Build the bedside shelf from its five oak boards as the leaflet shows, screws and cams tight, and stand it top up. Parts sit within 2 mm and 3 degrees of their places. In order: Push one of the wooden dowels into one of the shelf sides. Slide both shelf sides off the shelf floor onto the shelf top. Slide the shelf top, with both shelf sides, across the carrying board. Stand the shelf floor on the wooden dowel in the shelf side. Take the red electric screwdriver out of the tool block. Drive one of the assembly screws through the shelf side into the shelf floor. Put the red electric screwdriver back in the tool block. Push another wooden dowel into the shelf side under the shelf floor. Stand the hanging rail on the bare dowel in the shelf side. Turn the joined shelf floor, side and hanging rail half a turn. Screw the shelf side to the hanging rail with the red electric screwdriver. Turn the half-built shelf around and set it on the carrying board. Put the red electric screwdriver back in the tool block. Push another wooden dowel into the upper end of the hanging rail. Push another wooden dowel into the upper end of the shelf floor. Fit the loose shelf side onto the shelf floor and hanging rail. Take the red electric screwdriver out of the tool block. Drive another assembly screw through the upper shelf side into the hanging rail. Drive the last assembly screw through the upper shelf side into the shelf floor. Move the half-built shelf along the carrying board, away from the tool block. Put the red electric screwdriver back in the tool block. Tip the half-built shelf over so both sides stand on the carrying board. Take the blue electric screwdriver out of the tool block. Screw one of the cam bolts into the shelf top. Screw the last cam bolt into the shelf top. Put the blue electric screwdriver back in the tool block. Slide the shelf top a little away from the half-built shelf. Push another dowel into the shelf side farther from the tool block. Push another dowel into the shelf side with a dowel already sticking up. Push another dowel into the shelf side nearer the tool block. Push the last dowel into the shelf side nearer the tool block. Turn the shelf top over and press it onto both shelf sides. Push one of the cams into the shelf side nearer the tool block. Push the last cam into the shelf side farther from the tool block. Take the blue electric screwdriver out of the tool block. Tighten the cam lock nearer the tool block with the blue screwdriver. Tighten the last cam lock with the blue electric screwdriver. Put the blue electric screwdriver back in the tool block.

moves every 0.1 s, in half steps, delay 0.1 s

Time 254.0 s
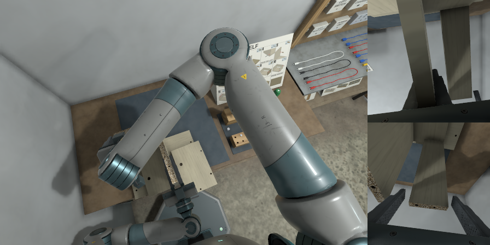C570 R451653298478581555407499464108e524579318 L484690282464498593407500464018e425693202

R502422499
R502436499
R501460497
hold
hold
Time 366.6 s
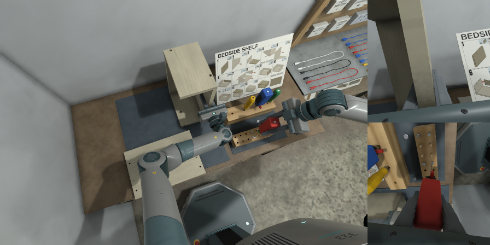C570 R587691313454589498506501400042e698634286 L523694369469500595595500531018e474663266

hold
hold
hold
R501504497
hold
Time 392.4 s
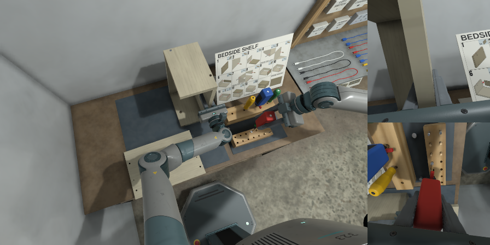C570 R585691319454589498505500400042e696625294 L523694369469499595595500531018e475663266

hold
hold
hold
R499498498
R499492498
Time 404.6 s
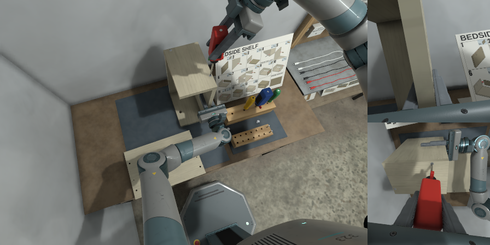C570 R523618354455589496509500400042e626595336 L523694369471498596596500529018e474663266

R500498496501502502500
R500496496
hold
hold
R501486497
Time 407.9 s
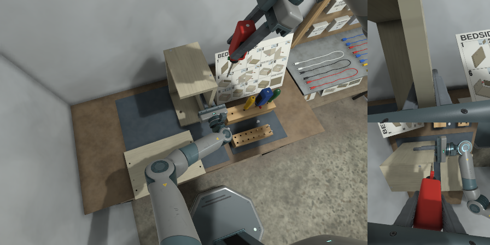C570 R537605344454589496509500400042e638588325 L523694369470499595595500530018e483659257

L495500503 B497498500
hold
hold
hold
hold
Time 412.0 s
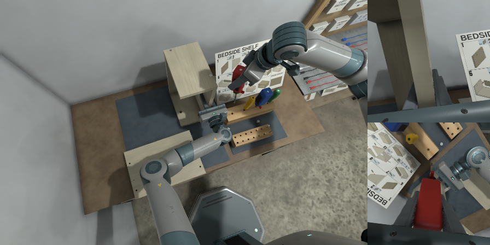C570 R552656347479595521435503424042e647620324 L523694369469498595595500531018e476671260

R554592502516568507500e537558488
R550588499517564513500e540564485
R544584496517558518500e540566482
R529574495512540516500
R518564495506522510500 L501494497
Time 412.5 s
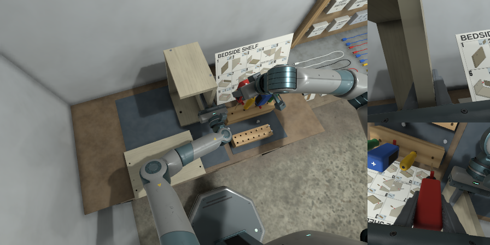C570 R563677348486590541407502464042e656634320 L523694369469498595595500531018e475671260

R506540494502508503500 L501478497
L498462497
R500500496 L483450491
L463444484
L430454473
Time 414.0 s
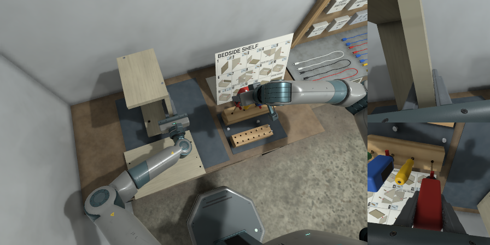C570 R564684348487589543405500470042e657637319 L474688353471502596596497529018e434657231

L380486458e450472432
L382486458e456472433
L390488459e464476440
L414498466e478488457
L442512475e492502477
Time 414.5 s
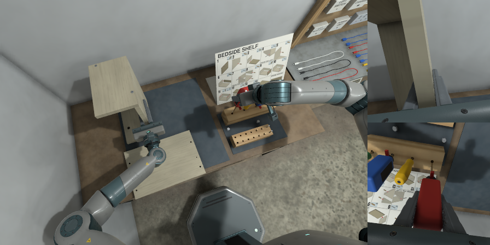C570 R564684348487589543405500470042e657637319 L448688344471502596595497530018e424650215

L472522486e505516497
R505496497501502502500 L492524493505500509500e511522508
L501512497e511518512
Le509510511
hold
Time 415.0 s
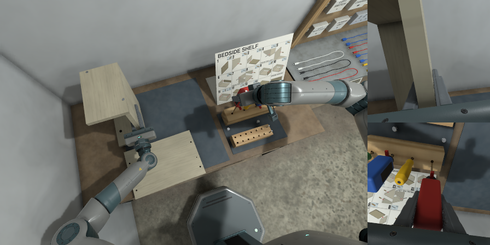C570 R564684348487589543404500470042e657638319 L442693342470498595595499530018e424652214

hold
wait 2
R503496498
R506496499
hold
hold
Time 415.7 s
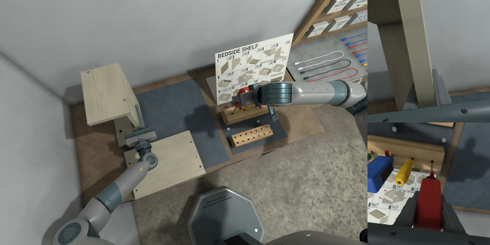C570 R565684348487589543404500470042e658638319 L443693342470498596596500530018e424652214

hold
L501504497497498499534
hold
hold
hold
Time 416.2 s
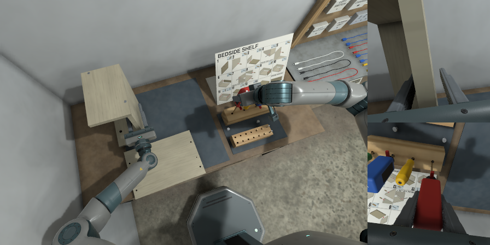C570 R565684348486589543404500470042e658638319 L442693342470498595595500530052e424653214

L505504493
L510502474
L516502447
L524500420
L530498403e483496450
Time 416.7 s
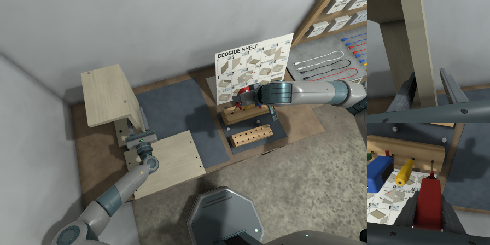C570 R565684348486589543404500470042e658638319 L445694335470499595595500530052e423653209

L532500395e484496447
L534498394e486498446
L534498394504500500500e491504448
L533488399510496501500
L520460429531480501500
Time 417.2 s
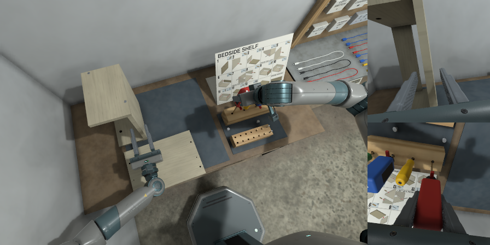C570 R565684348486589543404500470042e658638319 L452694312469497595595499531052e420652197

L509426463551464501500
L500394484566450499500
L496376484565444498500
L493360476556440494500e570588559
L490348469543442487500e571588540
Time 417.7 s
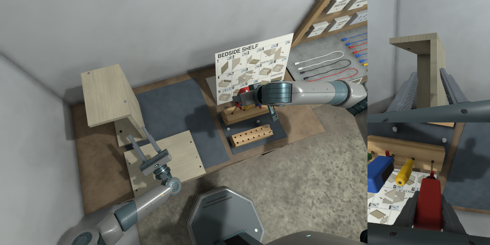C570 R565684349487589543404500470042e658638319 L452673306440463571580481557052e430668207

L480346468529450479500e569584525
L471346473520460470500e567574524
L461350483518476462500e570566530
L453356494521488456500e570556543
L442366507528504448500e548524553
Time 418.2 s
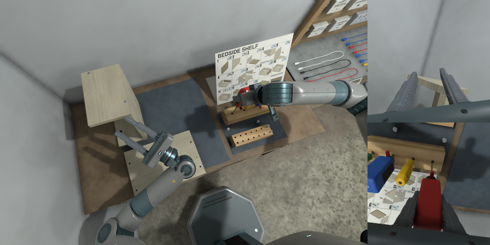C570 R565684348486589543404500470042e658638319 L446643302417469547556457571052e442681211

L436378520536518441500
L433402528544530439500
L438428533548536439500
L444456531548542439500
L452480529549548440500
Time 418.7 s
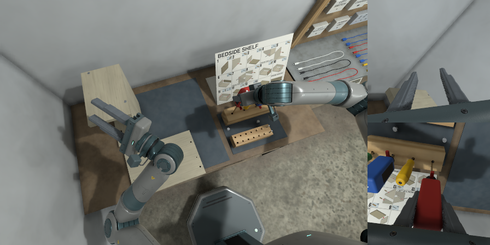C570 R565684348486589543404500470042e658638319 L431621308419494558535416541052e445681220

L462512519547552441500
L475540505545556445500
L492568486534554454500e491544342
L506590467524550466500
L519604452516544475500
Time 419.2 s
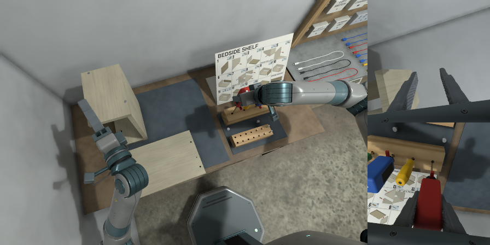C570 R565684348486589543404500470042e658638319 L426631309446500584508400505052e443688192

L529612442509540483500
L533604440504534491500
L531588448501526497500
L523560464499518498500
L513532481
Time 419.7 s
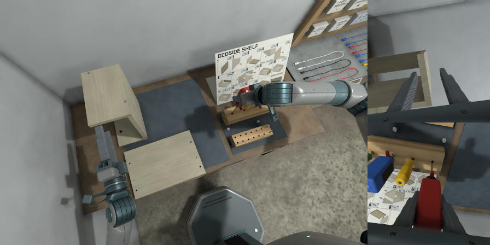C570 R565684348486589544404500470042e658638319 L432652298468500595500400500052e447690158

L505510493500504500500
hold
hold
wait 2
L503496498
L504496500
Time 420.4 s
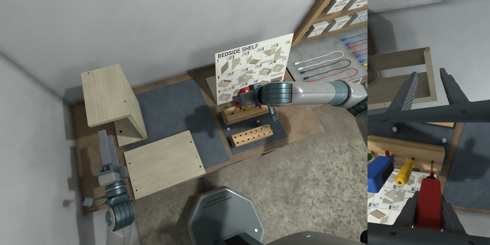C570 R565684348486589543404500470042e657638319 L432654297470500595500400500052e447689155

hold
hold
hold
R503512496 L497496523
R502528495 L488496548
R502548495 L480496578e484504585
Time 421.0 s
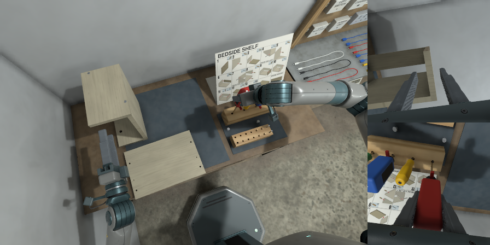C570 R565685348487589544404500470042e658639319 L432654299470500595500400500052e446689160

R501556497500498500500 L474496593e483502597
R501560497 L475496594500502500500e483498597
R503558496 L477496586
R503550496500500500500 L480496571
R503538496 L486496556
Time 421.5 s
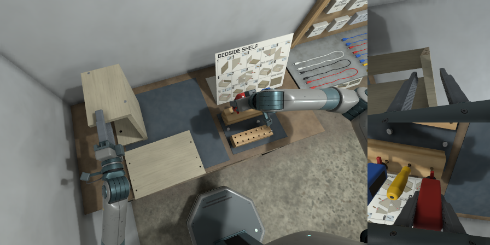C570 R564698348486589543405500470042e658646317 L426653319470500595500400500052e443689179

R503522496 L492496534
R503508498500500500516 L497496515
R503500498
hold
hold
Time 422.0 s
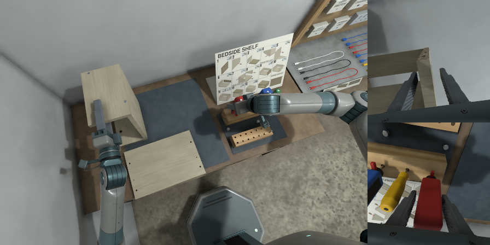C570 R565702348486589543405500470058e658648316 L424653325470500596500400500052e442688183

L502498499500500500460
L502498499500500500460
L503498498500500500460
hold
hold
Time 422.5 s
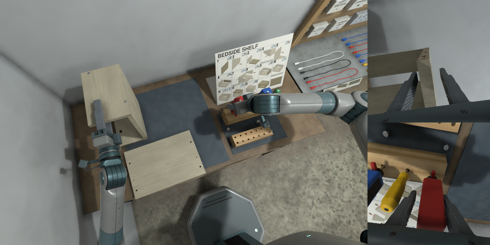C570 R565702348487589543405500470058e658648316 L424653325470500596500400500052e442688183

hold
L502496499500500500470
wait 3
R502476499 L524490505498500508500
R502452499e497470511 L549484514495500516500
R502422499 L583476525492500527500
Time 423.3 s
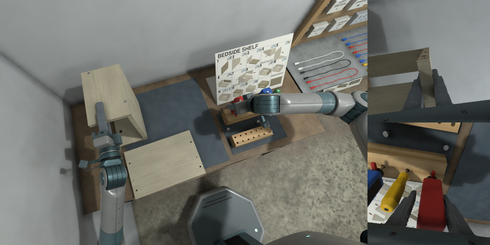C570 R564701348487589543405500470058e658646316 L425653325470500595502400501018e443689185

R503404498 L603474532489502534500
R503392498 L615476536489502538500
R507388501 L618480534489502538500e529512576
R529394511503496501500 L620486533489502538500e536516576
R560404521504494500500 L620492533489504538500e539516574
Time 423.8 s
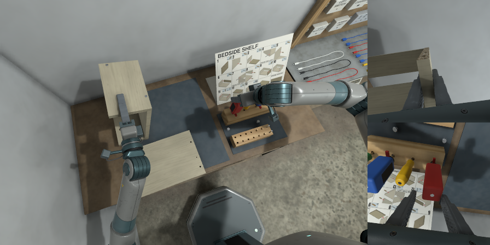C570 R565679348486589543405500470058e658634320 L448650333469500595527404509018e449693200

R597430533507498501500 L622498533489504538500e542514570
R619460536 L621504531489504538500
R622500533504504500500 L620512529491502537500
R612532524502502499503 L617520528491502537500
R588546514498502501500e577516457 L614526527491504537500
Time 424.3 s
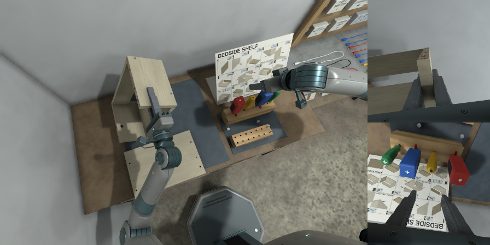C570 R586670356486587546405501469058e680630313 L473653341469501595552417518018e460697214

R566544507497502502500e557510466 L611532527491504537500
R538526502 L607540527493504536500
R517512497 L604550526494504538500
L599556525494506538500
L596562524492506539500
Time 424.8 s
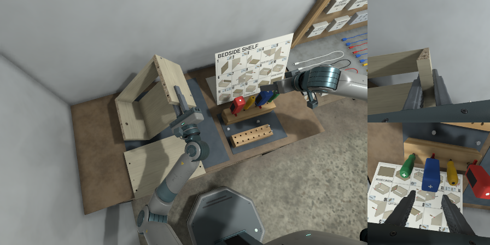C570 R597677358485588545405500470061e688631308 L496664348468502595573437525018e474701222

L591570522492506539500
L587576520492506539500
L579580518491506537500
L572580517493506536500
L561578514493506532500
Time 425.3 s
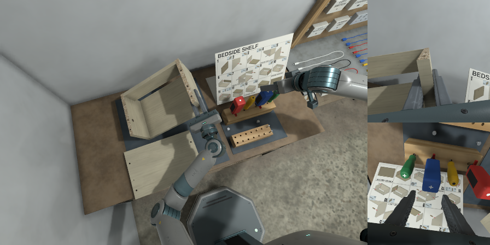C570 R597677358486588545405500470061e688631308 L514682353469501595588462529018e485705225

L552574510492506530500
L543570508492506527500
L536568507493506525500
L529564507495504524500
L524560505494506522500
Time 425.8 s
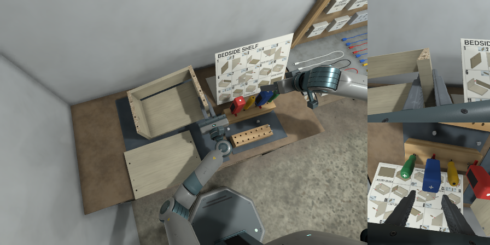C570 R597677358486588545405500470061e688631308 L525699356469500595594484531018e493707226

L518552504495506519500
L513544502495504516500
L510538501496504514500
L507532501497504511500
L503520501
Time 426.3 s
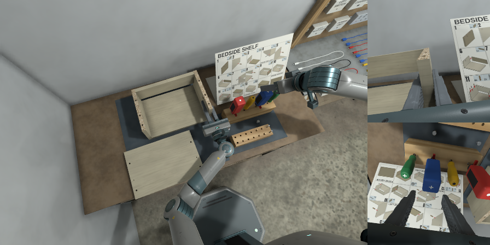C570 R597677358486588545405500470061e688631308 L529711357469500595595498531018e496708227

L498506501499504503500
hold
L497500499498504501527
hold
hold
